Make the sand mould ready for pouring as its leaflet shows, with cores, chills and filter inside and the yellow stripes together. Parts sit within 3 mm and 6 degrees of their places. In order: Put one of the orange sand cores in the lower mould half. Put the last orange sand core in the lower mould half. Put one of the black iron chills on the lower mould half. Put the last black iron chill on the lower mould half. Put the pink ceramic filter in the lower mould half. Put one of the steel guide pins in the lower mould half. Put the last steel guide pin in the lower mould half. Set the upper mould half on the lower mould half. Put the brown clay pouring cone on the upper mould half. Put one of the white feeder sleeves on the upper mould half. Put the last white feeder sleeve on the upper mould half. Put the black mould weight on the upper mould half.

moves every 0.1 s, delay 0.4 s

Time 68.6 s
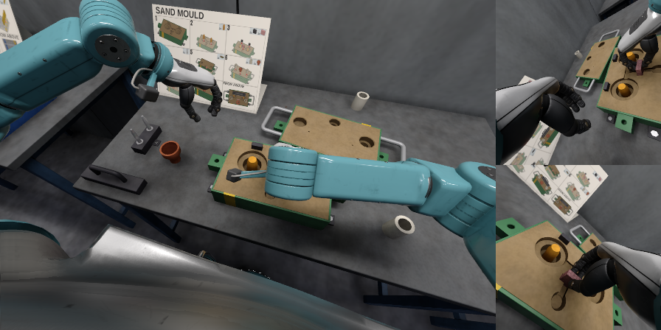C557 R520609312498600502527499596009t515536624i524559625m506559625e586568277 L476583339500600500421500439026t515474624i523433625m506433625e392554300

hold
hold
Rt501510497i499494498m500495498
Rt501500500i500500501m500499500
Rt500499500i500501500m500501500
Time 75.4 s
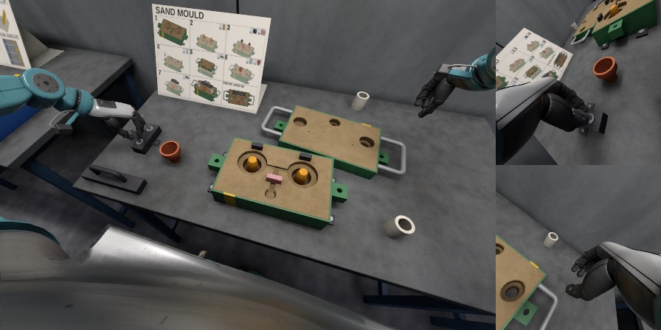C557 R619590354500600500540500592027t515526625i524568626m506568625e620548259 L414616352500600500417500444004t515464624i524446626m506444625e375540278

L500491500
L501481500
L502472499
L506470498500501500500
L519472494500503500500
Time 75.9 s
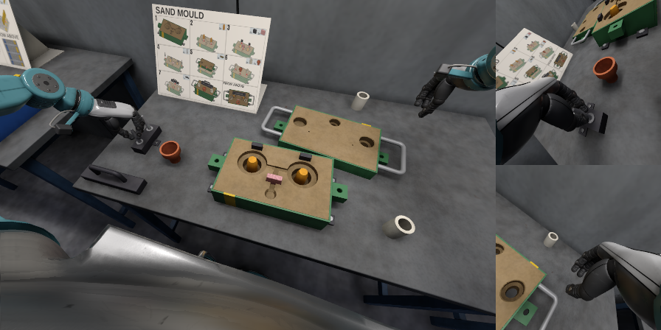C557 R619590354500600500540500592027t515526625i524568626m506568625e620548259 L414615352500600500417500444003t515464624i524447625m507445626e375540277

L533477488500504500500
R500500500 L545482484500505500500
L551486482500506500500
L554489480499506500500
L553490480499506499500
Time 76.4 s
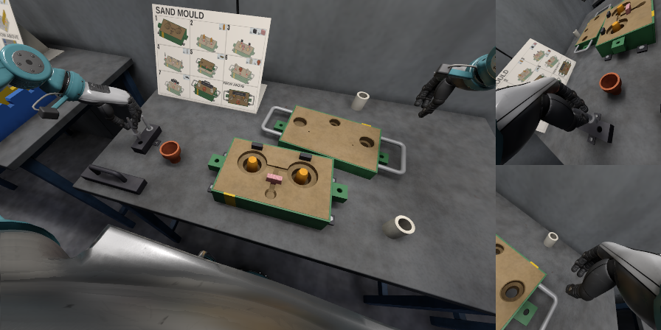C557 R619590354500600500540500592027t515526625i524568626m506568625e620548259 L419602350500600500416500446003t515464624i524447625m507445626e374535275

L554491481500506499500
L554491481500506499500
L554490480500506499500
L553491480500506499500e521526528
L551495481500505500500e524524530
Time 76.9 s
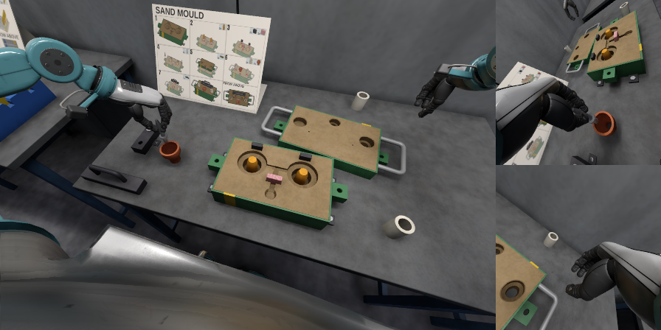C557 R619590354500600500540500592027t515526625i524568626m506568625e620548259 L448595340500600500410500456003t515464624i524447625m507445626e376541280

L546501483500505500500
L533509488500504499500
L518516493500503499500
L507518497t502490497i498504498m499506496
L502515499
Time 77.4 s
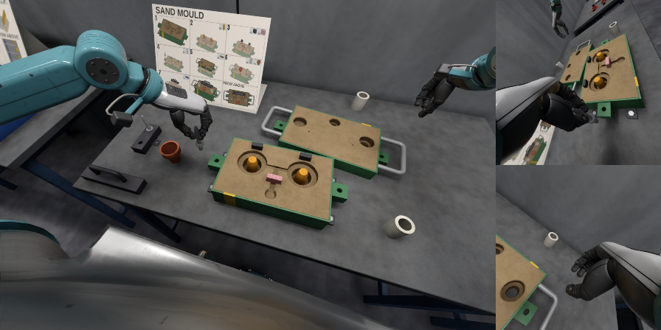C557 R619590354500600500540500592027t515526625i524568626m506568625e619548259 L475592330500600500406500465003t515464624i524447625m507445626e387554294

L500509500
hold
hold
hold
hold
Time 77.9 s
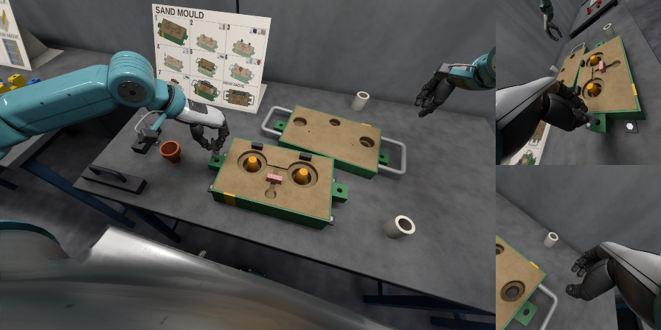C557 R619590354500600500540500592027t515526625i524568626m506568625e620548259 L480599328500600500406500467003t516464624i524446625m506445625e390559296

L500501500
L499502500
L499504500
L499505500t500490497m500505498
L500505500
L500505500
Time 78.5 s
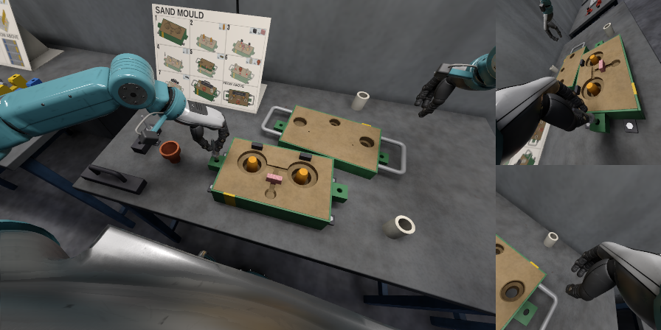C557 R619590354500600500540500592027t515526625i524568626m506568625e620548259 L480600328501600500406501467003t516464624i524446625m506445625e390559296

L500505500
L500506500
L500506500
L500505500
L500505500
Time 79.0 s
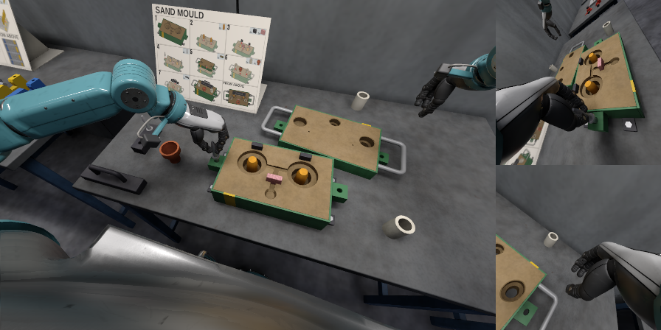C557 R619590354500600500540500592027t515526625i524568626m506568625e620548259 L480603328501600500406501467003t516464624i524446625m507445625e390560295

L500505499
L500506499
L500505500
hold
L500501500
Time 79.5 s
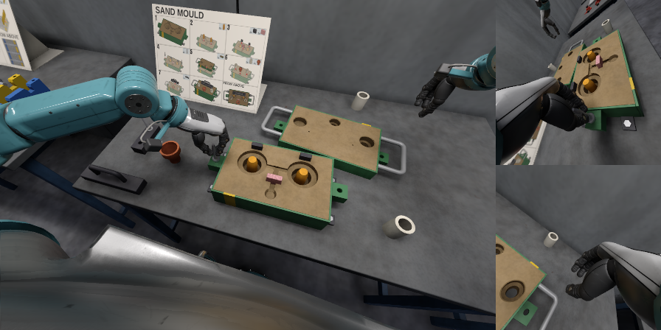C557 R619590354500600500540500592027t515526625i524568626m506568625e620548259 L480605328501600500406501467003t516464624i524446625m507445625e390561295

hold
Lt499490497i499505499
hold
Lt500495499i500502499m500503499
Lt501500500i500500499m500501500
Lt500501500i500499500m500499500
Lt500501500i499498500m500498500
Lt500502500i500497500m500497500
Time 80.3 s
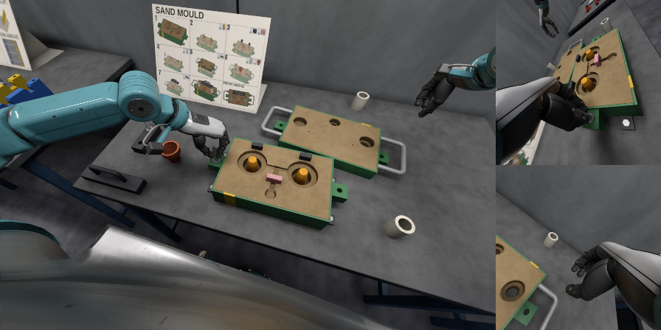C557 R619590354500600500540500592027t515526625i524568626m506568625e620548259 L480607328501600500406501467003t516464624i524446626m507445625e390561294

Lt500503500i500497500m500497500
Lt500507500i500490500m500491500
Lt499505500i500492500m500493500
hold
hold
L500495500
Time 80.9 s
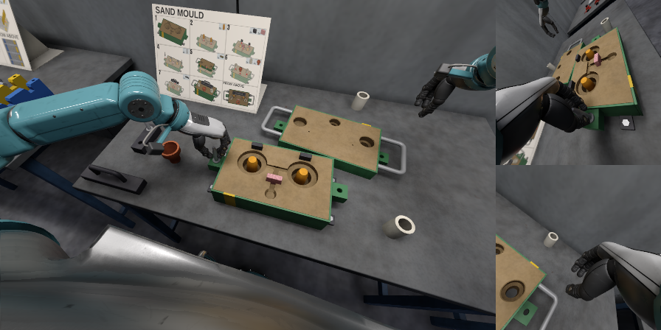C557 R619590354500600500540500592027t515526625i524568626m506568625e620548259 L480607328501600500406501467014t516469625i524440626m507440625e390561294

L500486500
L500476501
L499469501
L493469504500499500500t500502500i500498500m500498500
L484477510500497500500
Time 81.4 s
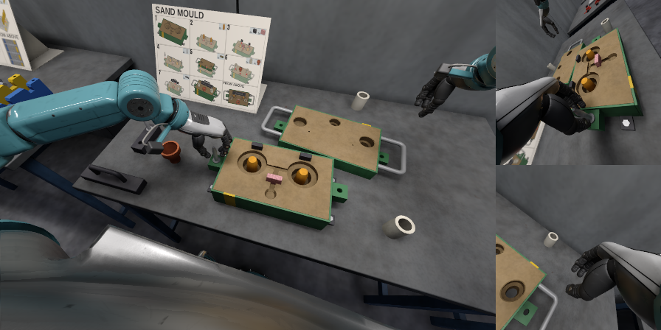C557 R619590354500600500540500592027t515526625i524568626m506568625e620548259 L480605328501600500406501467022t515472625i524435625m507435625e390560295

L471487518500496500500
L460496525499495500500
L453501530499495500500
L451504531500494501500
L451505531501494501500
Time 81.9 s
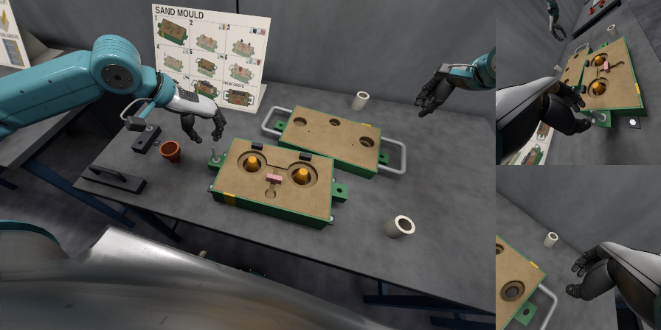C557 R619590354500600500540500592027t515526625i524568626m506568625e619548259 L473592332501600500407501464025t515474625i524433625m507433625e386554293

L451506530500494500500
L451505531500494500500
L452505531500494501500
L452506530500495501500
L453508529500495501500
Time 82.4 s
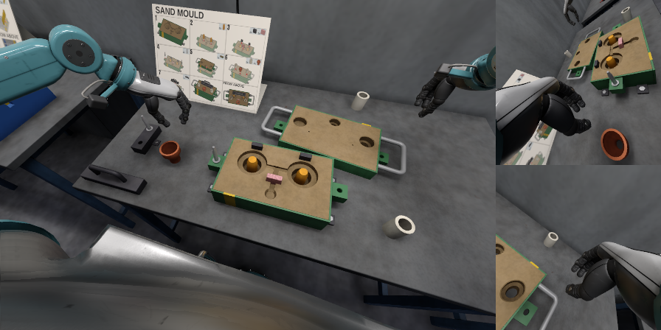C557 R619590354500600500540500592027t515526625i524568626m506568625e620548259 L448594348501600500411500455026t515474625i524433625m507433625e379546285

L458511526501495501500
L467515521500495501500
L478517514
L489516507500498500500
L496512502
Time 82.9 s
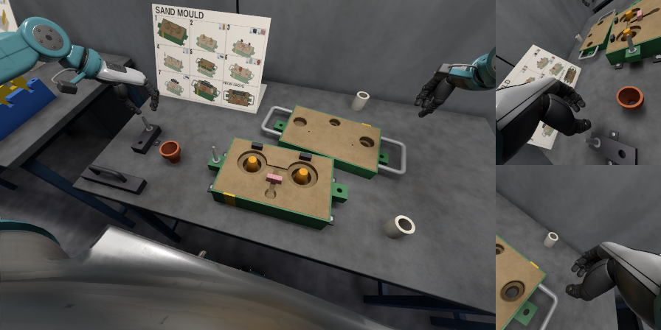C557 R619590354500600500540500592027t515526625i524568626m506568625e620548259 L424597363500600500415500447026t515474625i524433625m507433625e379547285

hold
hold
hold
L501509500e500498500
L501518500e501501500
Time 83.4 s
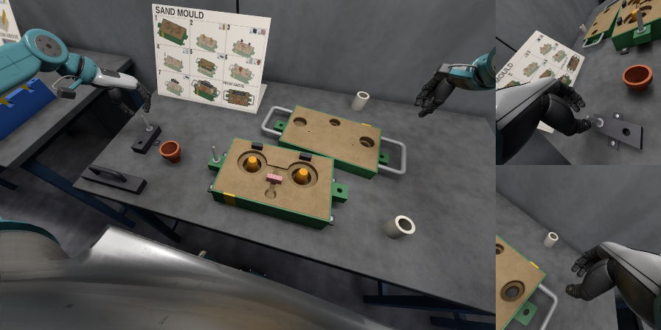C557 R619590354500600500540500592027t515526625i524568626m506568625e620548259 L418604366501600499417500444026t515474625i524433625m507433625e381550287

L500521500
L500520500
L501517500
L500515499
L500509500
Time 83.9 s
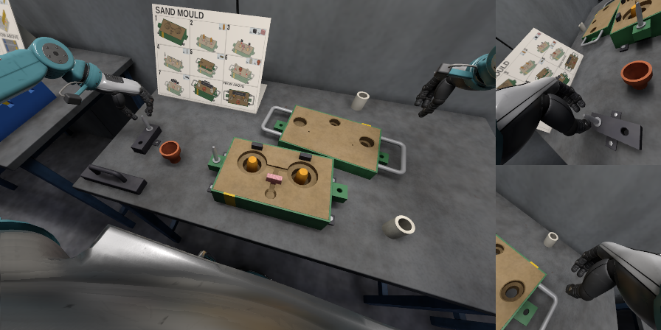C557 R619590354500600500540500592027t515526625i524568626m506568625e620548259 L418610366500600499417500444026t515474625i524433625m507433625e381551287

hold
hold
Lt500496500i500503500m499503500
Lt500494500i500505500m499505500
Lt500494500i500505500m500505500
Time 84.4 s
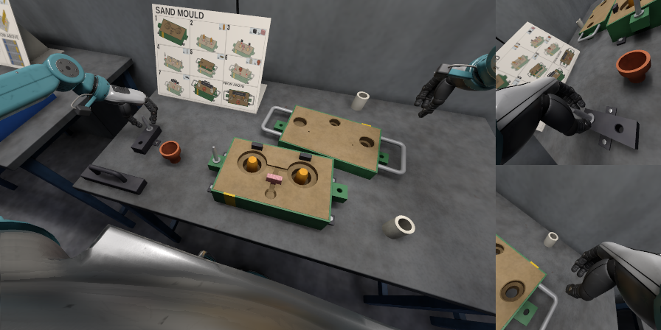C557 R619590354500600500540500592027t515526625i524568626m506568625e620548259 L418616366500600499417500444026t515474625i524433625m507433625e382553288

Lt500495500i500506500m500505500
Lt500495500i500505500m500505500
Lt500495500i500506500m500505500
Lt500495500i500506500m500505500
Lt500499500i500506500m500505500
Lt500498499m500501499
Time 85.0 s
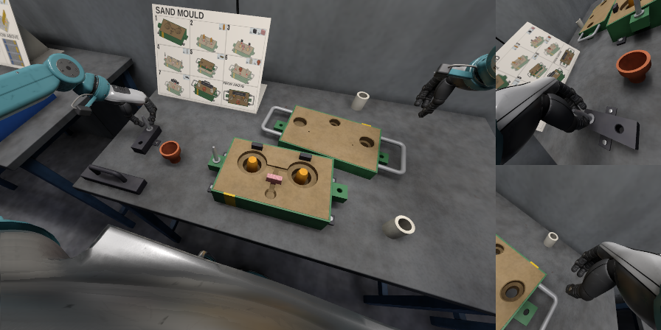C557 R619590354500600500540500592027t515526625i524568626m506568625e620548259 L418616366500600500417500444011t515466625i524440626m506440625e382553288

Lt500493498i499501499m500502499
Lt501488496i499502498m500503498
Lm500504498
Lt501492498
hold
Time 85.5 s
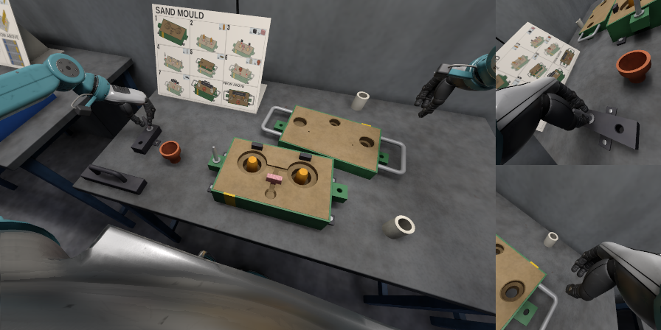C557 R619590354500600500540500592027t515526625i524568626m506568625e620548259 L418616366500600500417500444005t515465625i524446626m506443626e382553288

hold
L500491500
L500481500
L501469500
L503462498
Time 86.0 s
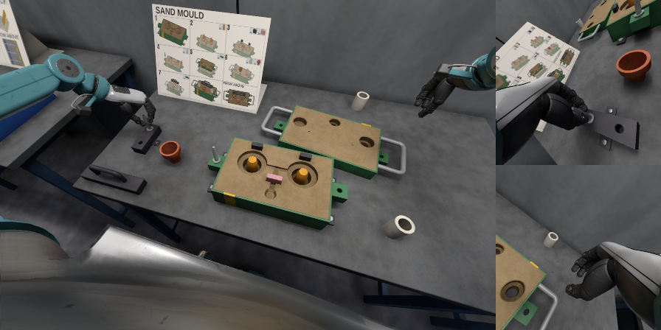C557 R619590354500600500540500592027t515526625i524568626m506568625e620548259 L418616366500600500417500444003t515463625i524445625m507443626e382553288

L509463496t500492497m499505498
L517469493t500491497i499504499
L525475489500500500500t500490496m499506497
L532479486i499505498
L540484483t501491497
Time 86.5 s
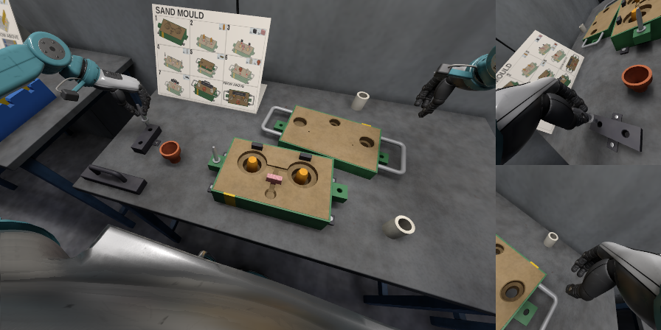C557 R619590354500600500540500592027t515526625i524568626m506568625e620548259 L420601366500600500417500444003t516462624i524445625m506443626e380548286

L547488480
L551492478
L553495477
L553498477
L553499477
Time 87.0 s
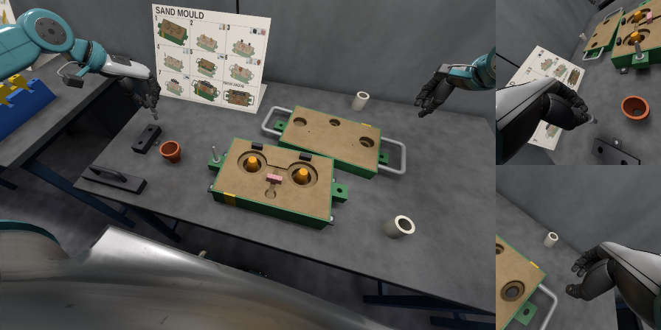C557 R619590354500600500540500592027t515526625i524568626m506568625e620548259 L438591358500600500417500444002t515462624i524447625m506443625e380546286

L552499477
L553499477e522515523
L553500477
L553500478
L552500477
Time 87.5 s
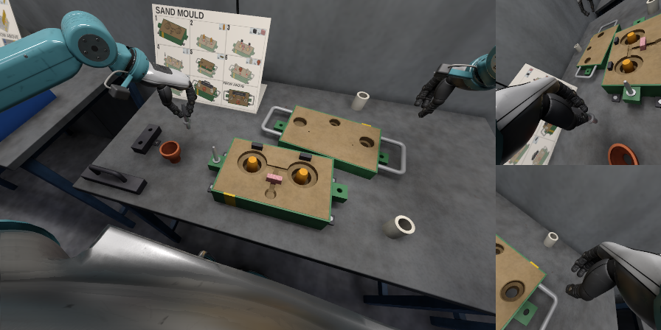C557 R619590354500600500540500592027t515526625i524568626m506568625e620548259 L465590346500600500417500444002t515462624i524447625m506443625e386552294

L552499477
L553499477
L553500477
L552500477
L552500477
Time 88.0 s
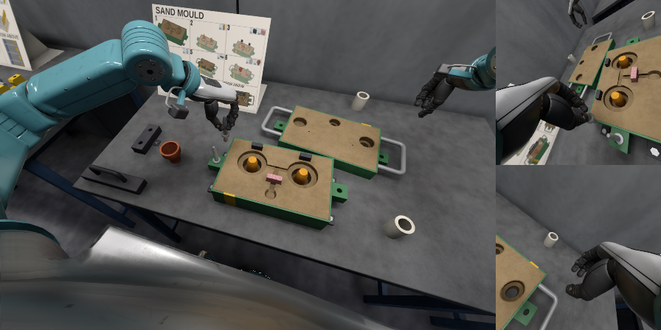C557 R619590354500600500540500592027t515526625i524568626m506568625e620548259 L490590336500600500417500443002t515462624i524447625m506443625e399560305

L552499477
L553500477t499491497i499503499m500506497
L553500477e556500505
L552500477e555497501
L552499477
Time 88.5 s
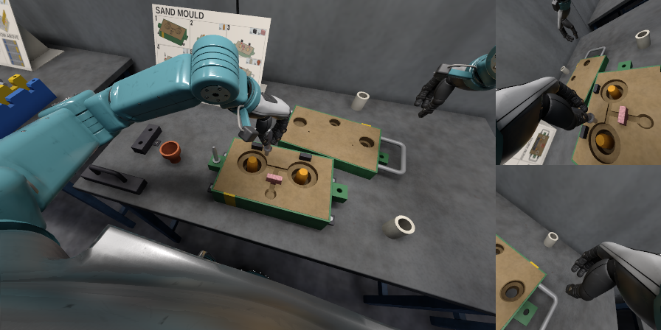C557 R619590354500600500540500592027t515526625i524568626m506568625e620548259 L520590323500600500418500443002t515462624i524447625m506443625e432568317

L552500477
L550504478
L545509480
L532515486
L518519492
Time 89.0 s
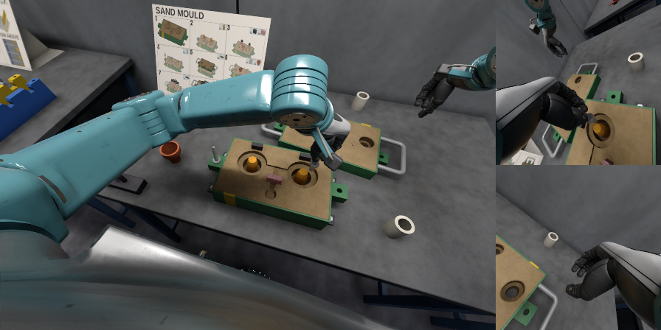C557 R619590354500600500540500592027t515526625i524568626m506568625e619548259 L547590312500600500418499443002t515462624i524446625m506443625e461567317

L506520497
L501515499
L500509500
hold
hold
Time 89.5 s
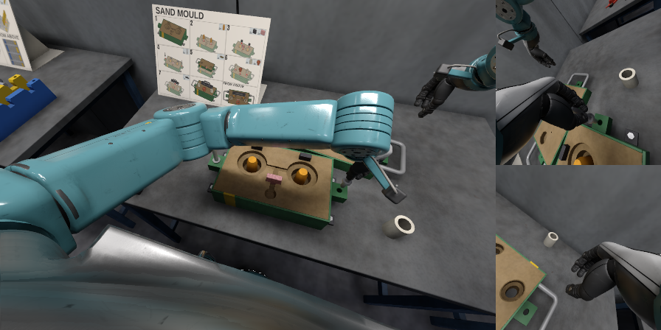C557 R619590354500600500540500592027t515526625i524568626m506568625e619548259 L562597305500600500418500443002t515462624i524446625m506443625e474568312

hold
L499500500501500499500
L498501500502500498500
L497502500503500497500
L497502500503500496500
L498503499502500497500
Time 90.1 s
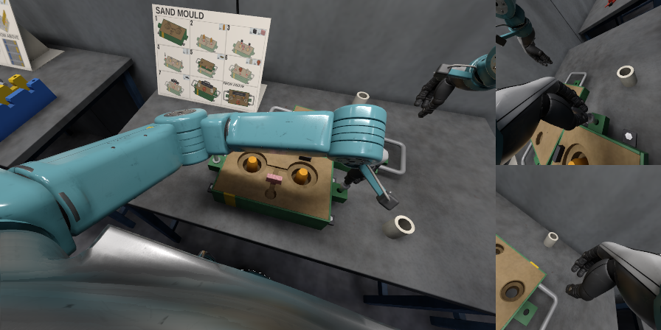C557 R619590354500600500540500592027t515526625i524568626m506568625e619548259 L562600305500600500417500444002t515462624i524446625m506443625e473571311

L499504499
L500505500
L500505501
L500505500
L500505500e498500501
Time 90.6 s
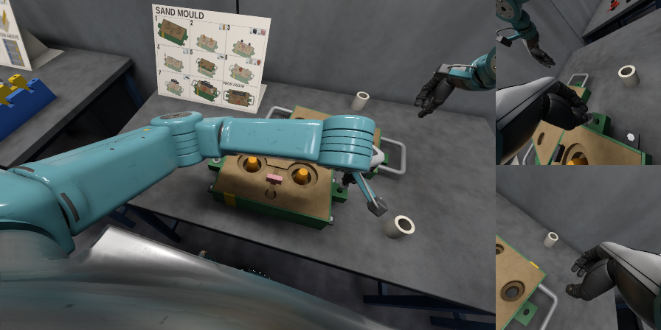C557 R619590354500600500540500592027t515526625i524568626m506568625e620548259 L561601305505600504418507444002t515462624i524446625m506443625e470573311

L500506500e498500501
L500505500
L500505500
L500505500
L500506500
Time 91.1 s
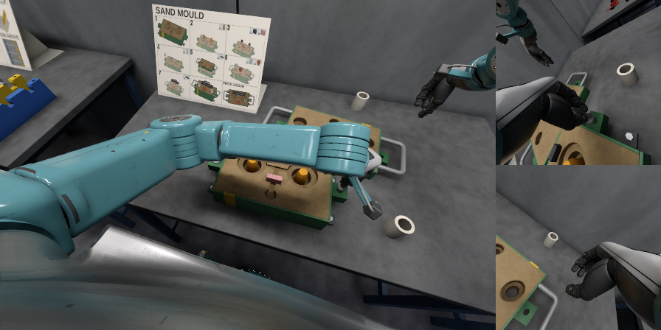C557 R619590354500600500540500592027t515526625i524568626m506568625e620548259 L561603305505600504418507444002t515462624i524446625m506443625e470574310

L500505500
L500504500
hold
hold
L501500503493500503500
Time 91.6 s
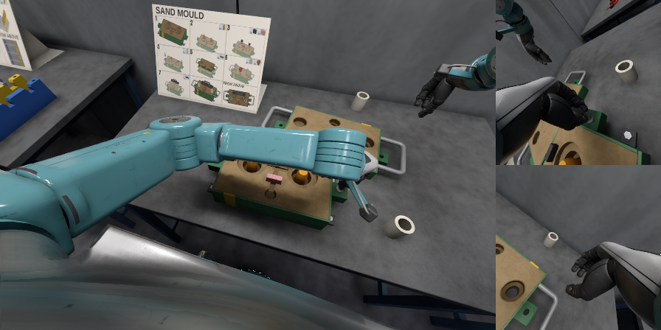C557 R619590354500600500540500592027t515526625i524568626m506568625e620548259 L561607305505600504418507444002t515462624i524446625m506443625e469575310

L503498507485500507500
L504497508481500509500
L504497508481500509500e513483504
L504496509482500509500e513475507
L504495509483500508500e514471508
